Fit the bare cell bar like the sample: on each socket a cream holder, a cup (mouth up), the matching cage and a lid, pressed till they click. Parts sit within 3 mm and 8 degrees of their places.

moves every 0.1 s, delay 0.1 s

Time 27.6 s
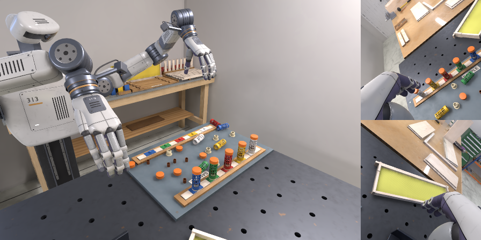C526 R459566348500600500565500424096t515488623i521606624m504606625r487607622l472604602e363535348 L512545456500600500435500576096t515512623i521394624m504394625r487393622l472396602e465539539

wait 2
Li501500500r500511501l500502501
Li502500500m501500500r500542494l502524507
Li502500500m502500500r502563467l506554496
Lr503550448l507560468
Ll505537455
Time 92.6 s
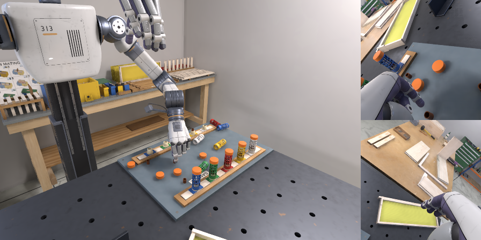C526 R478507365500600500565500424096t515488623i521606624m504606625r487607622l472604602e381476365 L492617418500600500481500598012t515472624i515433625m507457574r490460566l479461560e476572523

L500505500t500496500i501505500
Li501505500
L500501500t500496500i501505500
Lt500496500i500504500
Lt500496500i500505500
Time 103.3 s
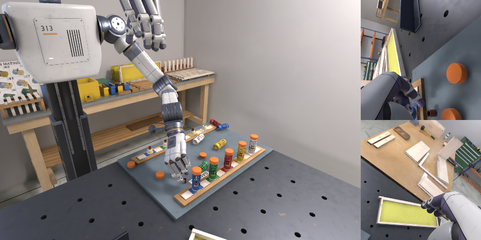C526 R478507365500600500565500424096t515488623i521606624m504606625r487607622l472604602e382476365 L501616391547587483534500594014t515474624i515432626m506457574r490460566l479461560e478573502

hold
L501504499t500496500i500505500
L501508499500499500500
L500508499i500506500
L500505500t499497500i500506500
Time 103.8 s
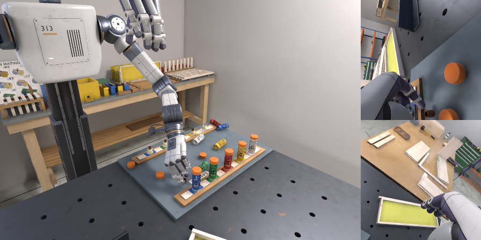C526 R478507365500600500565500424096t515488623i521606624m504606625r487607622l472604602e381476365 L501618391547587483533500594009t516471624i515436626m506457574r490460566l479461560e478573501

Lt499497500i500506500
Li501506500
Lt500497501i501506500
Lt500496500i501506499
Lt501497499i501504498
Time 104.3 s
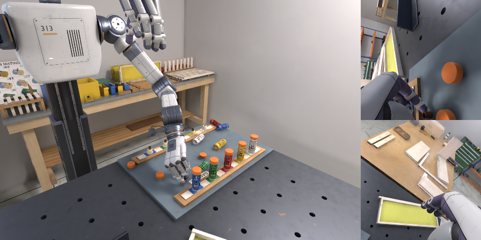C526 R478507365500600500565500424096t515488623i521606624m504606625r487607622l472604602e381476365 L501619391547587483533500594003t515468625i516444626m506456574r490460566l479461560e477574501

L501499501t501492497i501508497m500500498r500499498l500500498
L502490504501499500500t502487495i502512495m500500497r500500497l501500497
L503480510500497500500m500500497r500500497
L508480528500492500500t502487496i502513495m500500497r500500497l501499497
L513488547500487500500m501500497r500500497
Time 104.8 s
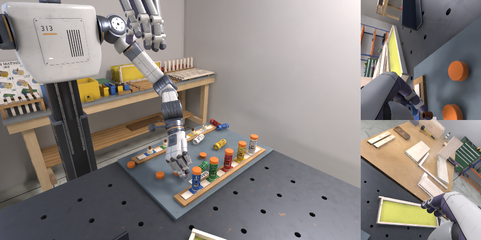C526 R478507365500600500565500424096t515488623i521606624m504606625r487607622l472604602e381476365 L502614393548587485530500595001t515466624i517446625m506456571r490460563l479461557e478573503

L518494559500482500500m501500497r500500497l500500498e492501549
L519496562500479500500m500500497r500500497l500500498e488501548
L520497563501477500500e486499547
L520497563501475500500m500500497r500499497l500499498
L519497562500474500500
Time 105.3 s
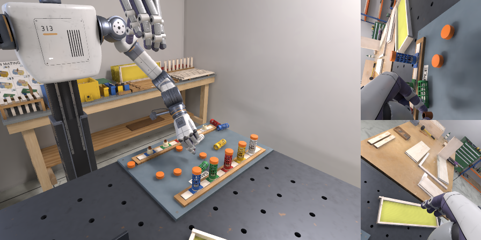C526 R478507365500600500565500424096t515488623i521606624m504606625r487607622l472604602e381476365 L511611424550587502497500600001t515467624i516446625m506456567r490460559l479460553e474572526

L520497563500474500500m500500497l500499498
L520497563501474500500
L521497563501475500500i502512496m500499498r499499499l500499499
L520497562501477500500
L519497560501480500500
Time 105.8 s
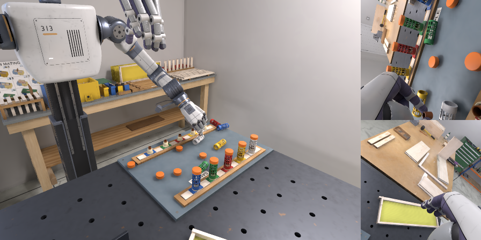C526 R478507365500600500565500424096t515488623i521606624m504606625r487607622l472604602e381476365 L520609458544587523454500589001t515466624i516445626m507455563r490458556l478458551e465569545

L517498553501484500500r500498499
L514499544500488500500
L510503531500493500500
L506507518501496500500
L503506508
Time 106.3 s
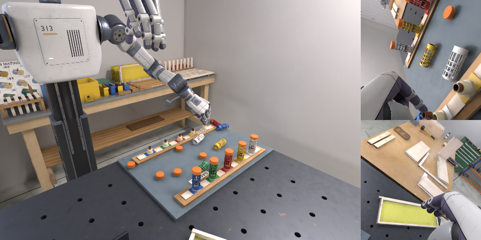C526 R478507365500600500565500424096t515488623i521606624m504606625r487607622l472604602e381476365 L527609480538587532436500577001t515466624i516445626m507455563r490457556l478458551e459563558

hold
hold
hold
L499500499500500498500
L500500498500500497500
L500501498
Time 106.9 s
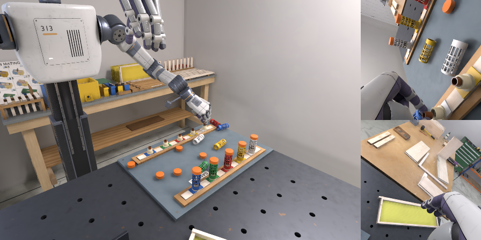C526 R478507365500600500565500424096t515488623i521606624m504606625r487607622l472604602e381476365 L527610481538586533435500576001t515466624i516445626m507455563r490457556l478458551e457563559

L500502499500500499500
L500503500
L500505500
L500505500
L500505500
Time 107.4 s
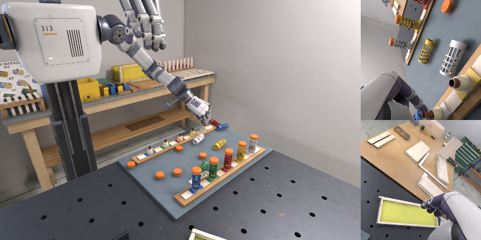C526 R478507365500600500565500424096t515488623i521606624m504606625r487607622l472604602e381476365 L527611481540586533435501576001t515466624i516445626m507455563r490457556l478458551e456564558

L500503500
hold
hold
L500500500500501500500t501494499i501507498
Lt501500500i500501500
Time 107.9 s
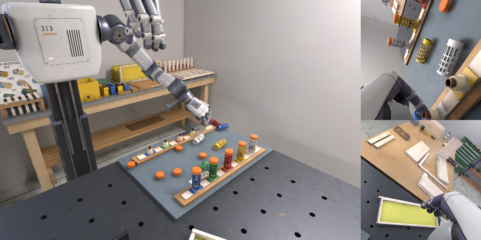C526 R478507365500600500565500424096t515488623i521606624m504606625r487607622l472604602e382476365 L527612481540586533435502576001t515466624i516445626m507455563r490457556l478458551e456565558

Lt500502500i500498500
Lt500504500i499496500
Lt500510500i499486499m500500502r500501502l500501501
L501499501t500516500i499479499m500503504r500504504l500500503
L503492502498501502500t500510500i499485499m500500505r500501505l500501503
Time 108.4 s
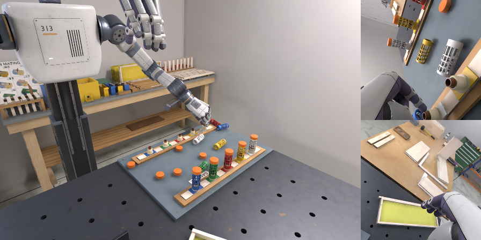C526 R478507365500600500565500424096t515488623i521606624m504606625r487607622l472604602e381476365 L527612481540586532436502576009t514472624i515440626m507455563r490457556l478458551e456564558

L508485504496501505500i500493500m500501507r500501503l501502506
L520486508491503512500m500500506r500499504
L530493512486504519500t500499500m500500505r500500504l500500503
L533497514484504522500l500500502
L530498513484503522500m500500502r500500502e524469504
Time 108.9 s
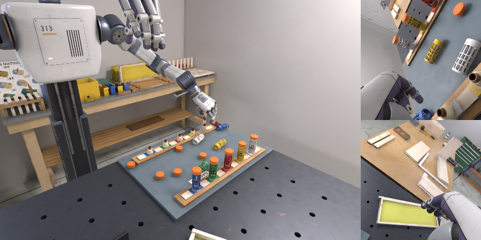C526 R477507365500600500565500424096t515488623i521606624m504606625r487607622l472604602e381476365 L533608484527594520438501579026t514482624i515425625m507457572r490459563l478460558e463554563

L529498512484503523500e517491493
L531499512483503525500r500501501e515511480
L532500511482504525500r500501501e520516470
L529503510484504523500
L528506510487504519500
